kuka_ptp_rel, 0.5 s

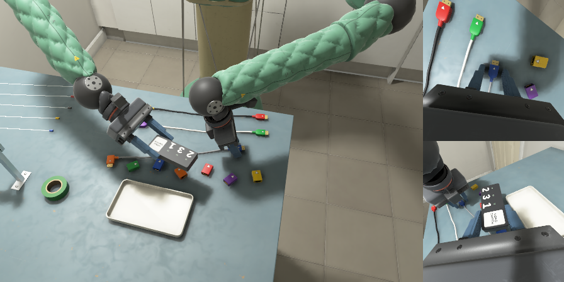R joints 105 32 -127 91 9 16 -95, 915 -14 94, 31 82 -48, 94 -35 0, 49. L joints 86 32 -96 90 80 -100 -17, 830 163 16, -8 33 -94, 97 24 0, 38. Torso joints 633. Camera 1369 194 724, -61 -11 -79, -16 99 -1

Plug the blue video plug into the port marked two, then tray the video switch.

R: GRIP(39.5)
L: PTP_REL {A1 0.26, A2 0.06, A3 0.19, A4 0.14, A5 0.17, A6 -0.34, A7 -0.26}
L: GRIP(0.0)
